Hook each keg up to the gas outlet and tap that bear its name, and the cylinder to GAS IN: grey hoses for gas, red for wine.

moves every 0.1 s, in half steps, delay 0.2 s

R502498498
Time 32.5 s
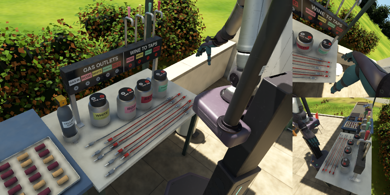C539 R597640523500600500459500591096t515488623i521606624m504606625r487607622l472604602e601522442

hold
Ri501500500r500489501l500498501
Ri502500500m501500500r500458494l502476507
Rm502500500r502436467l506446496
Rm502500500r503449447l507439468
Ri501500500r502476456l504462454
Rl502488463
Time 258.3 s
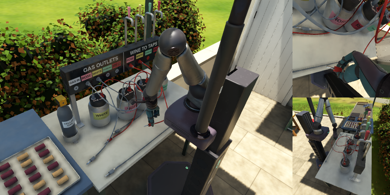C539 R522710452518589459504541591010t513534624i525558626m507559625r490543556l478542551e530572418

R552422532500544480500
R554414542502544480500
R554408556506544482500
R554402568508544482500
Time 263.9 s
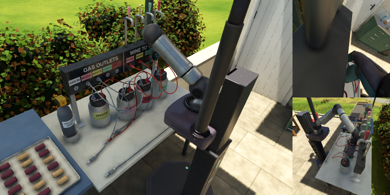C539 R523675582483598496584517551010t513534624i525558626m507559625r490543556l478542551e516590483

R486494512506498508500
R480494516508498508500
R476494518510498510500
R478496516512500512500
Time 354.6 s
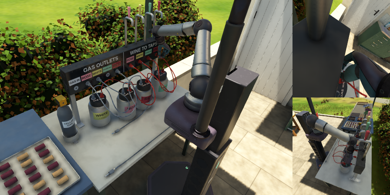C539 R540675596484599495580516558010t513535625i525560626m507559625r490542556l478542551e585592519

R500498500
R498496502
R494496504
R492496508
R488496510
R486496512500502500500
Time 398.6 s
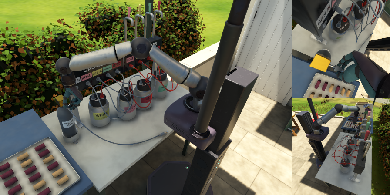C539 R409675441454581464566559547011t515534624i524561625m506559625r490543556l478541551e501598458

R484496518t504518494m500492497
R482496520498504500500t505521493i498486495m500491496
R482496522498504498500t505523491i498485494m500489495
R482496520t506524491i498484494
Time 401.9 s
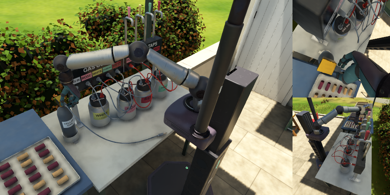C539 R406674445454581464568559544019t515531624i524565625m507565625r490540565l479539559e499602458

R558462486492500500500t500498501i500500501m500501501
R574460478482498502500
R590462470468498504500
R600464466460500504500t500499500
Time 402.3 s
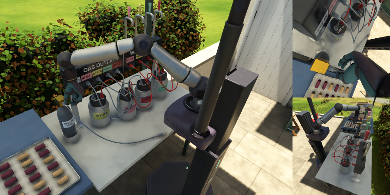C539 R414669443454579460568561542020t515530624i523565626m507565626r490540566l478539560e506591463

R606470466454506506500
R606476466452510506500
R604482468454514508500
R600486470456518510500e590456558
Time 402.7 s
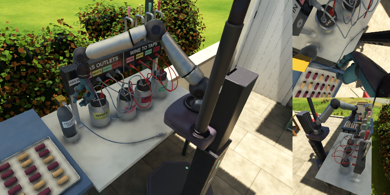C539 R428664437451568446566570527020t515529624i523564626m507565626r490540566l478539560e517581470

R596494474458524510500
R592498478460530510500
R588506480464534510500
R584510482468536510500
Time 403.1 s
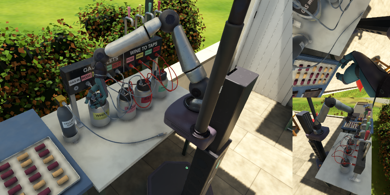C539 R443661432441551437564577502020t515529624i523564626m507565626r490540566l478539560e532573480

R578516484474540508500
R572522486476542506500
R568528490482544504500
R562532494484546502500
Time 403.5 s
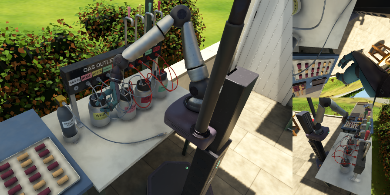C539 R457663429423535446556578472020t515529624i523564626m507565626r490540566l478539560e548568486

R558536498488548500500
R554540500492548498500
R550544502496548494500
R548546502498548492500
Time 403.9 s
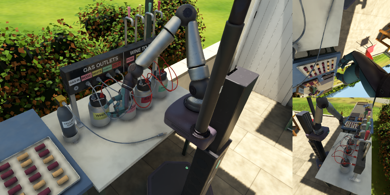C539 R465668429412531463546576454020t515529624i523564626m507565626r490540566l478539560e553568490

R544548504498548488500
R542550506500548486500
R538552510502546482500
R538554512502544478500
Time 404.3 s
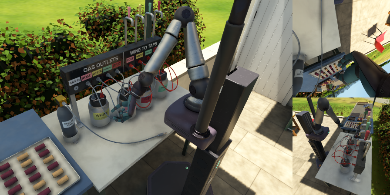C539 R472676430407535488535573441020t515529624i523564626m507565626r490540566l478539560e552572495

R536556514504542474500e452514488
R536556516504542472500e450516486
R536556518502538468500
R538556520502536466500
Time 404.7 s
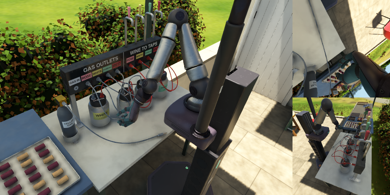C539 R478687434413548514528569433020t515529624i523564626m507565626r490540566l478539560e543576494

R538556522500534464500
R540556524500532462500
R542556526496530460500
R544556530494526458500e474514496
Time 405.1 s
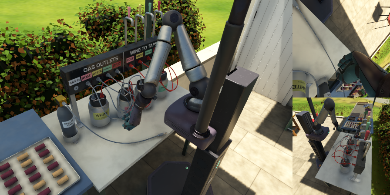C539 R484696437427562528527565429020t515529624i523564626m507565626r490540566l478539560e538576490

R550554532492524456500e480534530
R554552534490520456500
R562550536486518454500
R566546536484514454500
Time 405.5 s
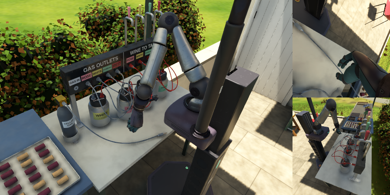C539 R493707443451580536531554422020t515529624i523564626m507565626r490540566l478539560e533580491

R574544538480512454500
R578542538478508456500
R584542540474506458500
R588542542472504460500
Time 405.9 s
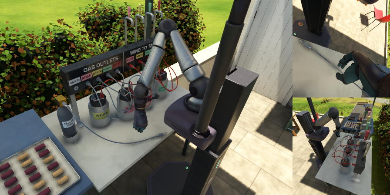C539 R503714449474591531537539416020t515529624i523564626m507565626r490540566l478539560e535590504

R596544542472502462500
R602550544474502468500
R606558542482500480500
R602568538490500492500
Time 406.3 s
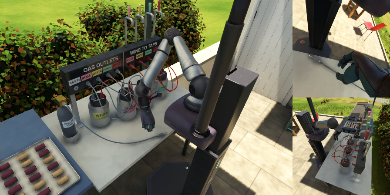C539 R519722455496599517541517410020t515529624i523564626m507565626r490540566l478539560e545606520

R582576528
R558574518
R532554510
hold
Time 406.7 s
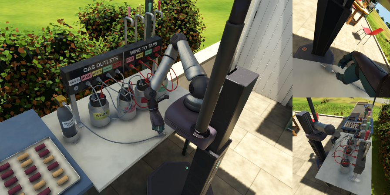C539 R535735461501599510542509410020t515529624i523564626m507565626r490540566l478539560e556618528

R506510500
hold
hold
hold
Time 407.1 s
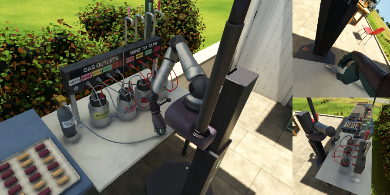C539 R537739462501599510542509410020t515529624i523564626m507565626r490540566l478539560e556620528

hold
hold
R500500500
R498500500
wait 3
R500512498500496502500
R500526496500494502500
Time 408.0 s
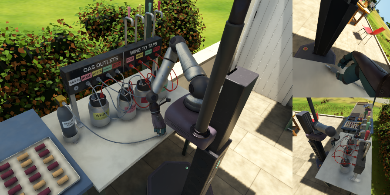C539 R537739462501599510542509410020t515529624i523564626m507565626r490540566l478539560e555620528

R500536496
R500536496
R500530498500498500500
R500524500
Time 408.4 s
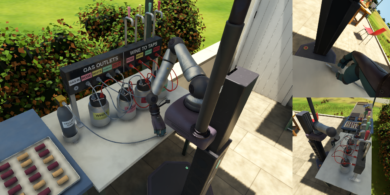C539 R536742462501599510544509411020t515529624i523564626m507565626r490540566l478539560e553623528

R502518500
hold
R502506500
hold
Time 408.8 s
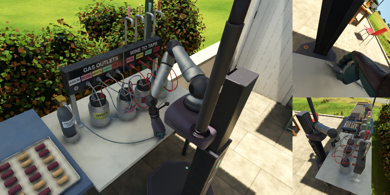C539 R536747462501599510544509411020t515529624i523564626m507565626r490540566l478539560e551627528

Ri501501499
hold
hold
hold
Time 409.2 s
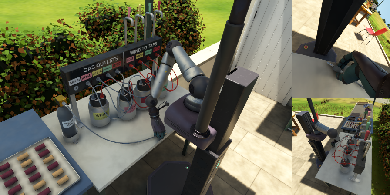C539 R536747462501599510545509411020t515529624i523564625m507564625r490540566l478539560e551627528

Rt500505500i500497500m500496500
hold
hold
R500502500t500499500i499501501m500496501
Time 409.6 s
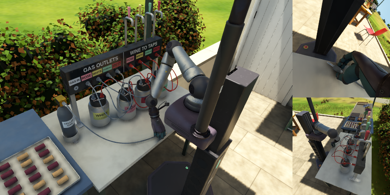C539 R536747462501600510545509411017t515531624i524563625m506562625r490540566l478539560e551628528

Rm500496501
Rm500496500
Rt500506499i500499500m500500499
Rt501513497i500495499m499497498r500500498l500501498
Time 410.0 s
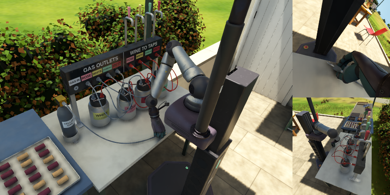C539 R536747462501599510545509411015t515531625i524563625m506558625r490540566l478539560e551627528

Rt502520493i499491497m499493496r500500497l501500497
Rt502519493i498490496m499490495l501501497
Rt502519493i498490497m500491496r500500497l501501497
Rr500500497
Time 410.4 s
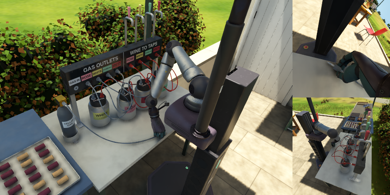C539 R536747461501599510545509411011t515534624i524562625m506558625r490540564l479539558e551628528

Rl500500498
Rr500500497l500500498
hold
Rr500501497l500501498
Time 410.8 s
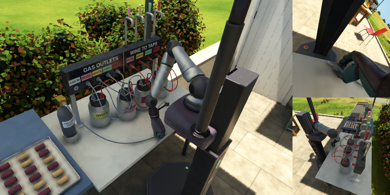C539 R536747462501599510545509411011t515534624i523562625m507557625r490540561l479540555e551628528

hold
R492488502502498502500t503524491i498488496m499489495r500501498l500501498
R476466504504492502500t503525490i498487496m499488495r500501498l500501498
R458434500506484504500t503526489m499488494e488452486
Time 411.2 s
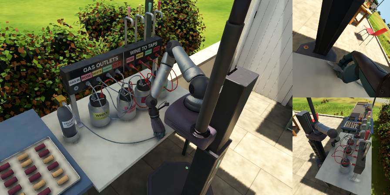C539 R536747462501599510545509411010t515534624i523562625m507557625r490541558l478541552e551627528

R446408492510474506500r499501499
R442390482512468508500
R440380472514462508500
R440378466516460510500
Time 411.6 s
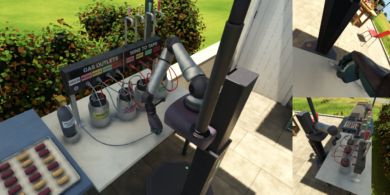C539 R529737462497599514553513416010t515535624i523562626m507557625r490542556l478542551e549621526

R440378460516460510500
R438380458514458512500i498486495m499487494r500501499
R434380458514458512500
R430382460512458514500
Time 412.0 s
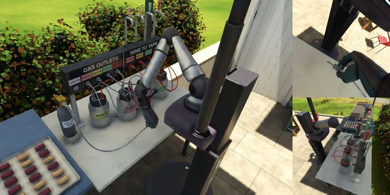C539 R517714456486597521571524434010t515535624i523562626m507557625r490542556l478542551e541602516

R424384462512458514500
R420388466510456516500
R414392470510454516500e482464460
R410396474508454516500
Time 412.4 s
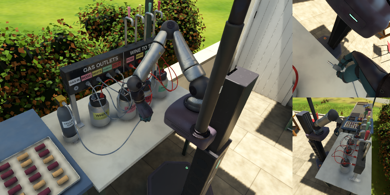C539 R506697450475594523581533452010t516535624i523562625m508557625r490543556l478542551e539593509

R404400480508454516500
R400404486506454516500
R398410490506454516500
R396416496504452516500
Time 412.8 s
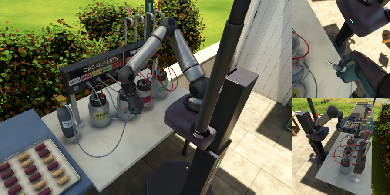C539 R490680446461590519587542476010t516535624i523562625m508557625r490543556l478542551e536588502

R396422500504452516500
R396432506502452514500
R396440512500452512500
R396452518500452510500
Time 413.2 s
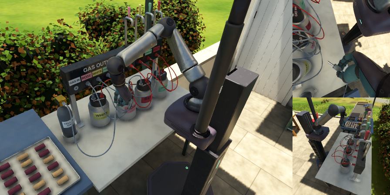C539 R469665445449586507586551504010t516535624i523562625m508557625r490543556l478542551e531587498

R398464526500450506500
R402478534500450504500
R406492542500450502500
R408508550500450502500
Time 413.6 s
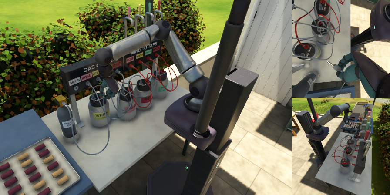C539 R454659448446584493581554524010t516535624i523562625m508557625r490543556l478542551e527589497

R408526558502450502500
R410546566502452502500
R414562572502456502500
R424570570500464502500
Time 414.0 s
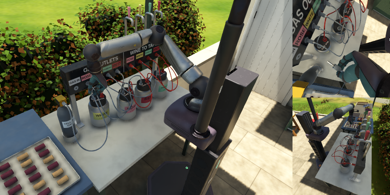C539 R438661455450584478570554546010t516535624i523562625m508557625r490543556l478542551e521596497

R436570562500474502500
R456554546500484502500
R476532526
hold
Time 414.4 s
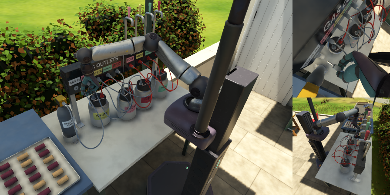C539 R425672466455584468560554559010t516535624i523562625m508557625r490543556l478542551e515606498

hold
R504500502
hold
hold
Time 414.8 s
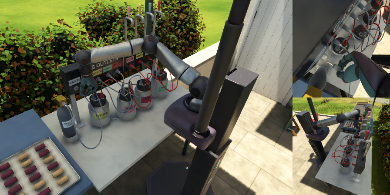C539 R423675468455583467558555560010t516535624i523562625m508557625r490543556l478542551e514610498

hold
hold
hold
hold
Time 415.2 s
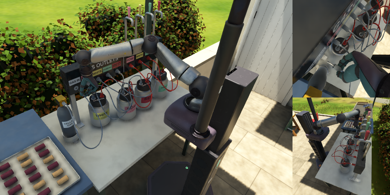C539 R423675468455583468558555560010t516535624i523562625m508557625r490543556l478542551e514610498

hold
hold
hold
hold
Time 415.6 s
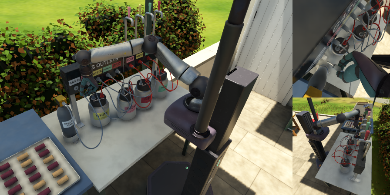C539 R423675468455583468558555560010t516535624i523562625m508557625r490543556l478542551e514610498

hold
hold
hold
hold
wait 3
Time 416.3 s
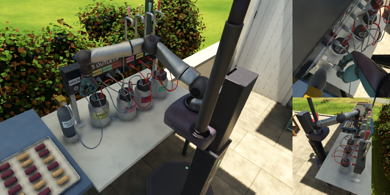C539 R423675468455583468558555560010t516535624i523562625m508557625r490543556l478542551e514610498

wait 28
R496498506500498500500
R492498514502496502500
R486500520
R486500522502496502500
R486500518
R488498516
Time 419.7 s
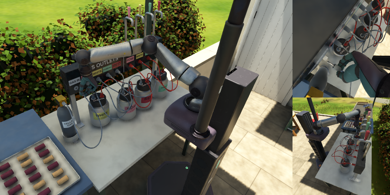C539 R422675470455583468557554562010t516535624i523562625m508557625r490543556l478542551e513610498

R490498514
R490498512
R494498510
hold
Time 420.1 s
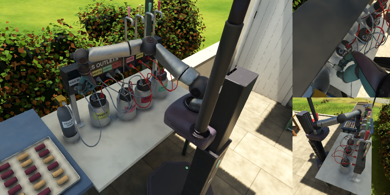C539 R419675473455583467556554562010t516535624i523562625m508557625r490543556l478542551e512611497

hold
hold
hold
hold
hold
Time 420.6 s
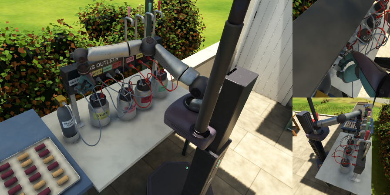C539 R418675474455583467556554562010t516535624i523562625m508557625r490543556l478542551e512612497

R504496500
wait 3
R502496502
R498496506
R494496510
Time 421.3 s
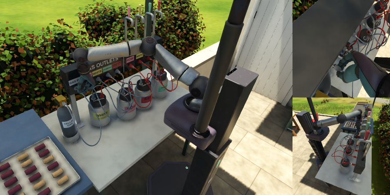C539 R418675474455583467556554562010t516535624i523562625m508557625r490543556l478542551e512612497

R490496514
R488496516
R486496520500502500500
R482496522500504500500
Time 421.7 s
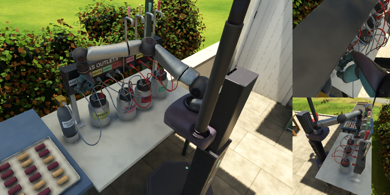C539 R417675475456583467556554563010t516535624i523562625m508557625r490543556l478542551e511612496

R482496520498504500500
R482496520498506500500
R480498524500504502500
R480498524
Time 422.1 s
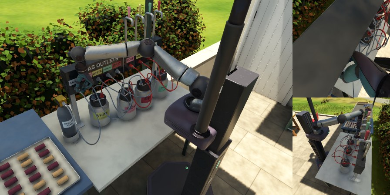C539 R415675477456584467557554561010t515535624i523562625m507557625r490543556l478542551e509614494

R484498520
R490496514
hold
hold
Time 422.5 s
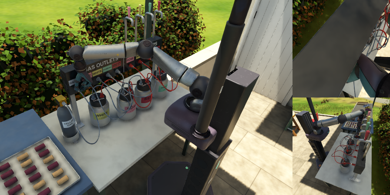C539 R413675479456584467558554560010t514535624i523562625m507557625r490543556l478542551e508615493

hold
R502498502
R512498496
R512498494
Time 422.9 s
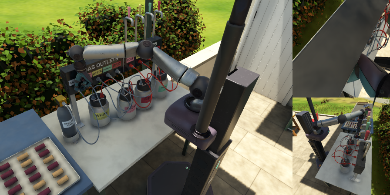C539 R413675479456584467558554560010t514535624i523562625m507557625r490543556l478542551e508615493

hold
R510498496t502523491i499488496m498488495
hold
Rt502526490i498487495m498487494
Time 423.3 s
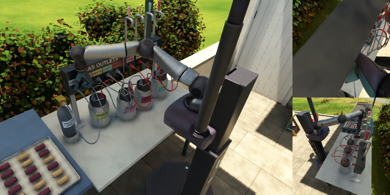C539 R414675479455583468558555560010t516535624i523562625m508557625r490543556l478542551e509614494

Rt502527489i497486495m498487493
hold
R506498498t501521492i498490496m498491495r500499502l500499501
R504498498t500507497i500498498m499500498r500498506l501497503
Rt499495500i500503500m499508500l501498507
